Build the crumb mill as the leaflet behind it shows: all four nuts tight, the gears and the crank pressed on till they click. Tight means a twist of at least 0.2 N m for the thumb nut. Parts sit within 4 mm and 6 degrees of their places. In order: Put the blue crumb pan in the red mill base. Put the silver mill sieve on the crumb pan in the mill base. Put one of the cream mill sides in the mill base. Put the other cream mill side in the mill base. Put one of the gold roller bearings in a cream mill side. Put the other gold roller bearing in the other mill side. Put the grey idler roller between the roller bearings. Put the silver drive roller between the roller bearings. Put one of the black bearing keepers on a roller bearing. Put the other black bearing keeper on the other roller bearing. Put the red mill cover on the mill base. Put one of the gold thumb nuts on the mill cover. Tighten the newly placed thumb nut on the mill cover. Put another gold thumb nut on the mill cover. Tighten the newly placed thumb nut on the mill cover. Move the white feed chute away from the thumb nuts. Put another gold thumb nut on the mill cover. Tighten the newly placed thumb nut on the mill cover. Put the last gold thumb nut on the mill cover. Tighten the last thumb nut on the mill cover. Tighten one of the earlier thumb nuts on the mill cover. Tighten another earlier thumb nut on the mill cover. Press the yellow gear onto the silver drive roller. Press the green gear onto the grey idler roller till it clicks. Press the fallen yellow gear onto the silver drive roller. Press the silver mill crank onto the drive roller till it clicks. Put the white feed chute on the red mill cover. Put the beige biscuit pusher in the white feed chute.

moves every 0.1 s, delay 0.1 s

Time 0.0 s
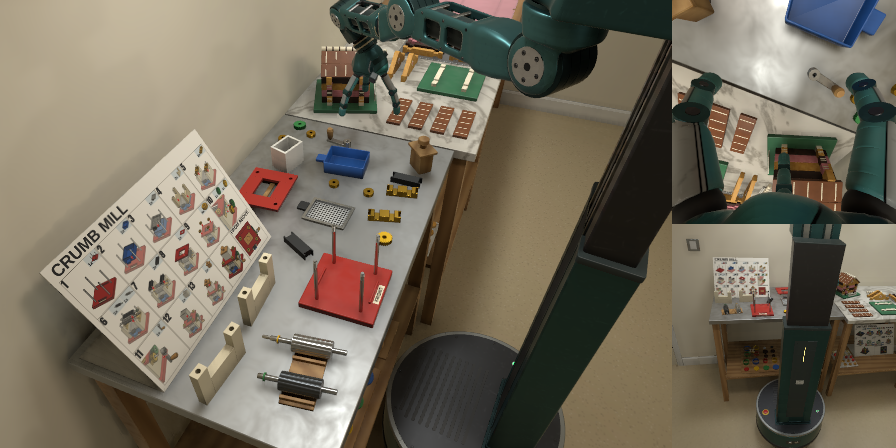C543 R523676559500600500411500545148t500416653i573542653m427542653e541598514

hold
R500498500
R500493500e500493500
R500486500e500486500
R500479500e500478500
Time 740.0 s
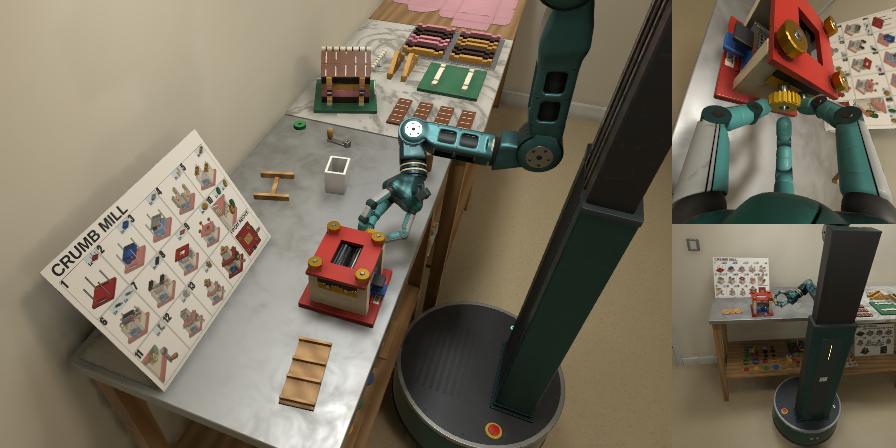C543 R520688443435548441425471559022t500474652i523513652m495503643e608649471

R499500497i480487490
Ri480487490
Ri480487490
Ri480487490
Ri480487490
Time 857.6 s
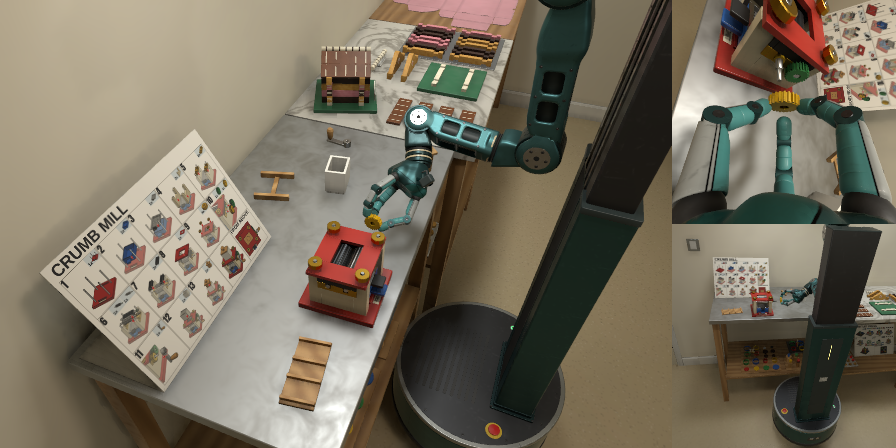C543 R523686452435548442425471560021t500474652i522513651m496503644e608649469

R498500492i481486490
Ri481486490
Ri481486490
Ri481486490
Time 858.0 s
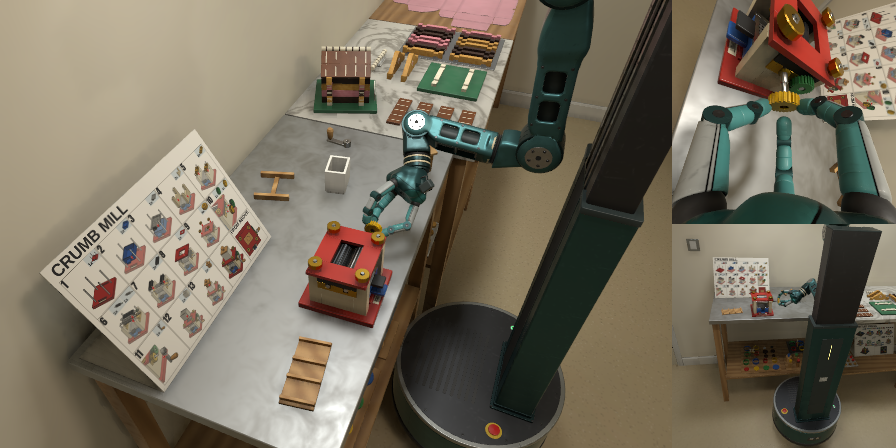C543 R523687449435548441425471559021t500474652i522513651m496503644e608649469

Ri481486490
Ri481486490
Ri481486490
Ri481486490
Rt500515493i482486490
R499501501501500501500t500514494i484487492m498501501
R498502501501499502500t500513495i485488493m497502502
Ri486488493
Rt500512495i486488493m497501501
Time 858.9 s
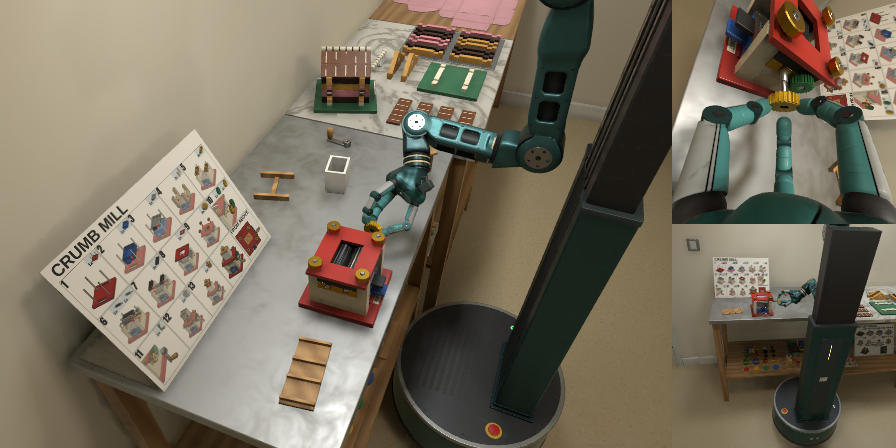C543 R522687449435548441425469559023t500474652i523513652m494504645e608649470

R499500496i486488493m498501501
R497500491i487488494
R497500488t500511496i487488494
R497500489i487488494
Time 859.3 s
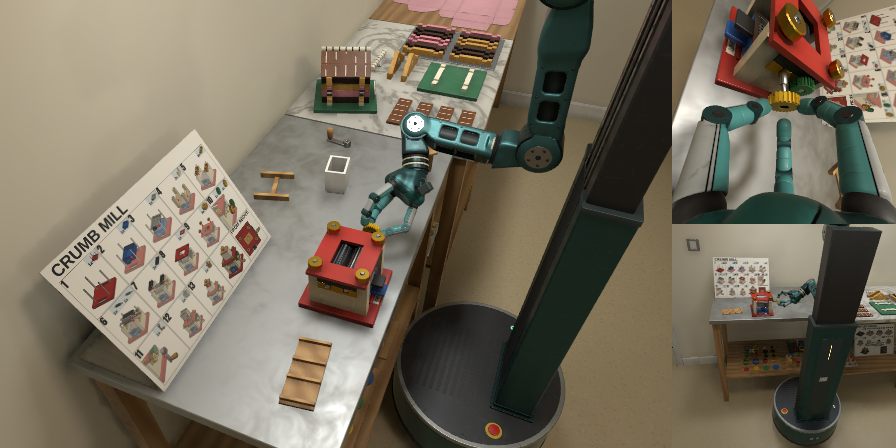C543 R521687447434548441425469559025t500474652i523513652m492505646e608649470

R498500494i487488493
R499500498i487489493
Ri487489493
Ri488489494
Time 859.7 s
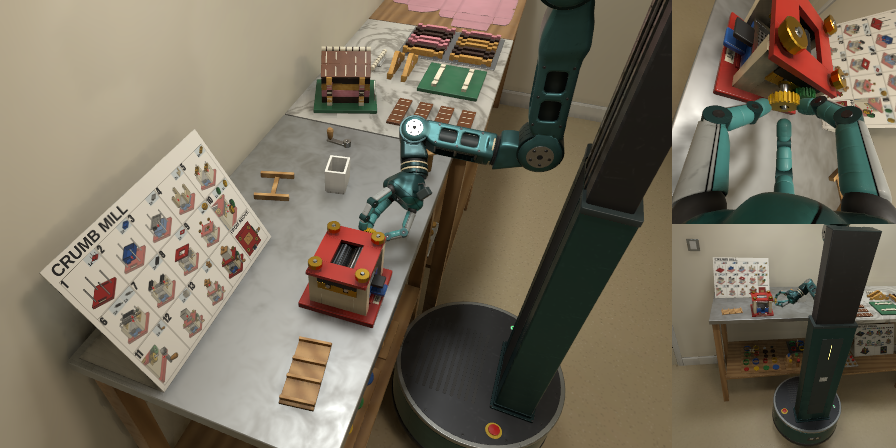C543 R521687444434548441425469559025t500474652i523513652m492505646e608649471

Ri488489494
Ri488489494
Ri488489494
Ri488489494
Ri488489494
R500500501i488489494
R501501502i488489494
R500501502500501500500i488489494
Ri488489494
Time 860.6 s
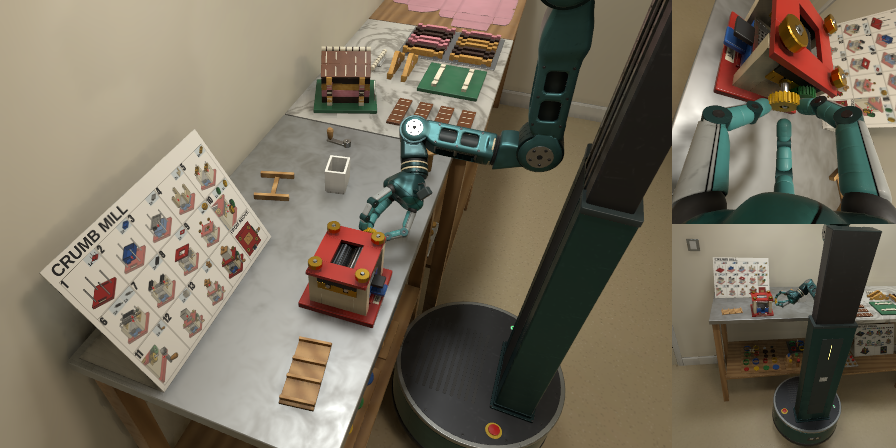C543 R521688445434548442425469559025t500474652i523513652m492505646e609649470

R500500499i488489494
R500500498i488489494
Ri488488494
R499499499i488488494
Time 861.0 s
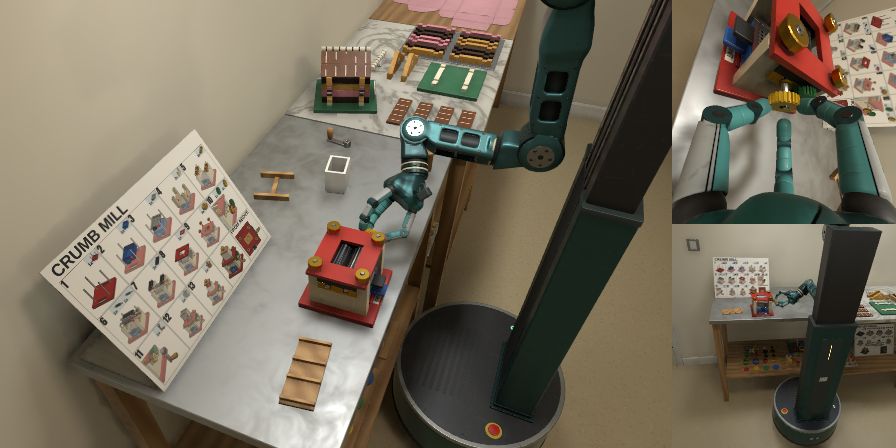C543 R521688445434548442426469559025t500474652i523513652m492505646e609649470

Ri488488494
R500500500i488488494
Ri488488494
Ri488488494
Ri488488494
Ri488488494
Ri488488494
Ri488488494
R500500499500499500500i488488494
R499500497i488488494
